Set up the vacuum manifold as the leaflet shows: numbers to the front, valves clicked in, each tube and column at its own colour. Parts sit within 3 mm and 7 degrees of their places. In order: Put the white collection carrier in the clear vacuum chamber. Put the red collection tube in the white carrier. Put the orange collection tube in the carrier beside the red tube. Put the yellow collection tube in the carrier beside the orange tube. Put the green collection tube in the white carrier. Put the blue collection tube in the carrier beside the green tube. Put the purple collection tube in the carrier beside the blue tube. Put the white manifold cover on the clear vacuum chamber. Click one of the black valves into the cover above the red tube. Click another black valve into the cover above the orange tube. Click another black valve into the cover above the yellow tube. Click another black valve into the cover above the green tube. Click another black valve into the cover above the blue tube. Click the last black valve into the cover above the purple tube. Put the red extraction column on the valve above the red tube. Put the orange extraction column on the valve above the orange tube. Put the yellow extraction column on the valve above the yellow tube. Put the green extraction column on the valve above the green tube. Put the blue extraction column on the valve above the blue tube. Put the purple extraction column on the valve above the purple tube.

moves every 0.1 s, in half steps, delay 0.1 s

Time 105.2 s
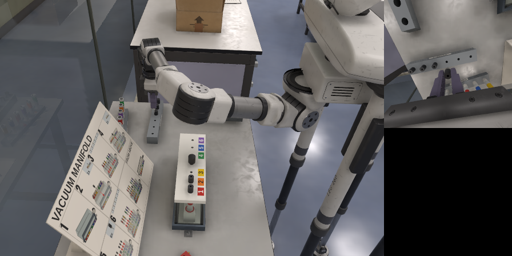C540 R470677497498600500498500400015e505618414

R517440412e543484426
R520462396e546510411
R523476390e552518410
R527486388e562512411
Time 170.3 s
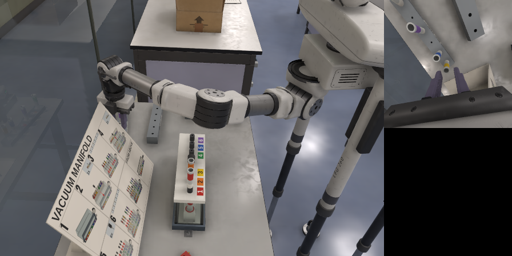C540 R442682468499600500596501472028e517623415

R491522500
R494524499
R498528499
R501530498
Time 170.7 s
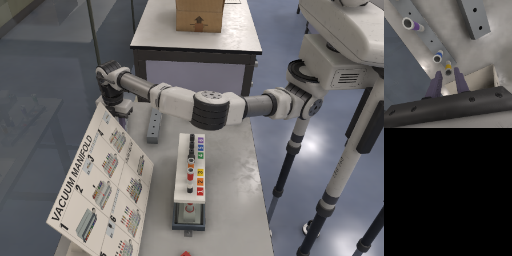C540 R440687468499600499596501472028e516625417

R501528498
R500518500
hold
hold
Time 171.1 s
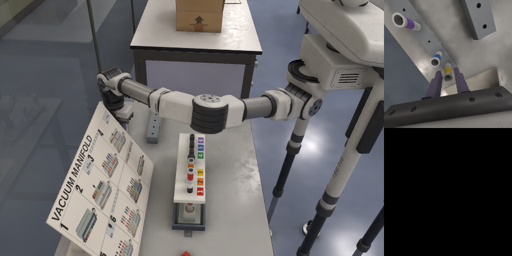C540 R440692468499600499596501472028e515627416

R500500500500500500472
hold
hold
hold
hold
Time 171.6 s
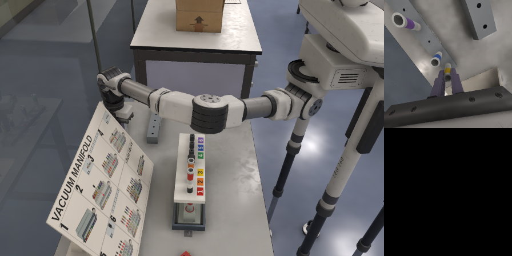C540 R440692468499600499596501472014e515628416

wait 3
R500484500
R500464500
R500430500500502500500
R503406499500504500500
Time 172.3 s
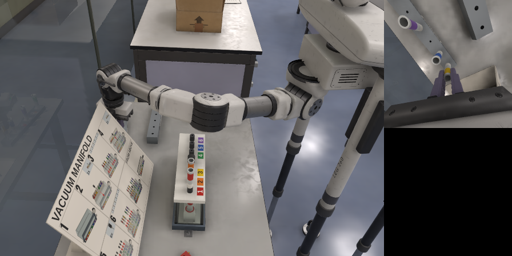C540 R440689468499600499596501472013e516626416

R514394498500514500500
R528402499500524500500
R539422493500534500500
R545444487501538498500
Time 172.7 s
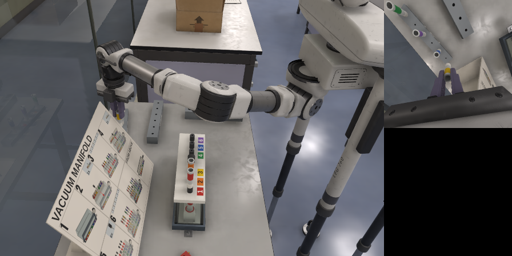C540 R443670467498600499593501463013e518617416

R550462478499540497500
R554470474498540499500
R557476469500540500500
R559478461501538498500
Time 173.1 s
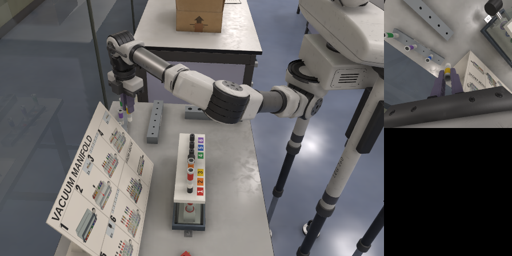C540 R453660464499600499580500440013e525612409

R561480453501538498500
R564480446498540499500
R568480438498540499500
R571480433499540497500
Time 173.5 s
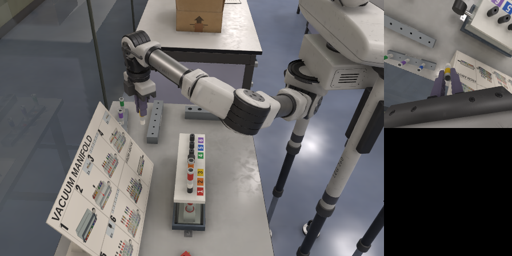C540 R467656453498600499558500418013e536611398

R573480425501538498500
R574482419501538498500
R575482413501538498500
R575482413499536497500
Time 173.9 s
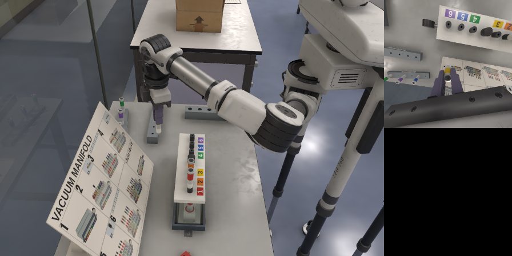C540 R481652438499600499534500406013e551613386

R574484410498534499500e592516458
R572486409498532499500e600498469
R568490409500532500500e605490476
R564492416501528498500e593500481
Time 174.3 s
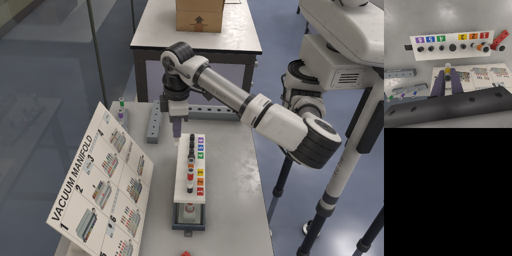C540 R496649420499600499511499401013e570616377

R547502436499520497500
R529510461498512499500
R512510481498506499500
R504506493
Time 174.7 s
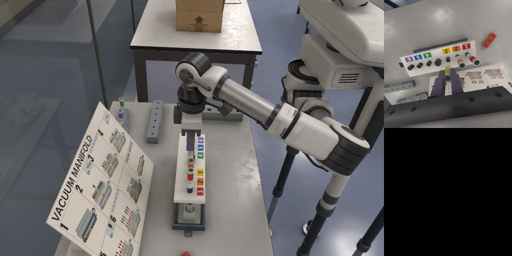C540 R504649409500600499498499400013e584617374

hold
R499502502
hold
hold
hold
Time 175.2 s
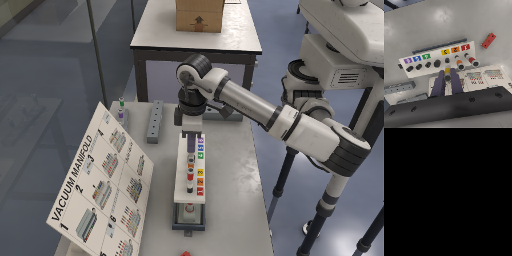C540 R505650408500600498497498400013e585618374

R501510503502500501500
R501520503
R501526503
R500526500
R500526500
